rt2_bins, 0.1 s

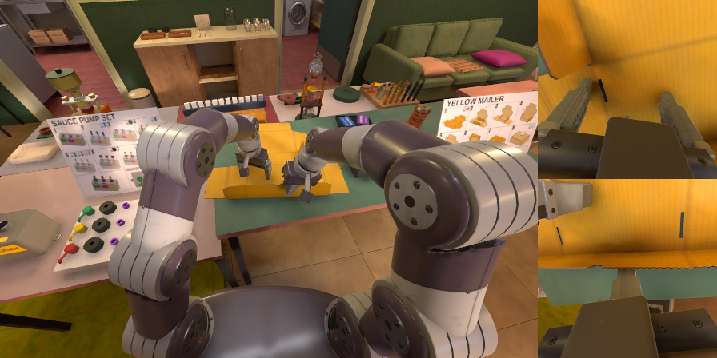R 414 -75 60, 16 26 -95, 12 -96 -24, 0. L 532 37 17, 17 -6 -98, -35 -94 0, 89. Base. Head 0 49. Camera 33 -17 557, 65 1 -76, 0 -100 -1

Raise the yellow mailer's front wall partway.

0 132 127 125 130 127 125 255 128 128 128 128 128 128 12 128 128 128 128 128
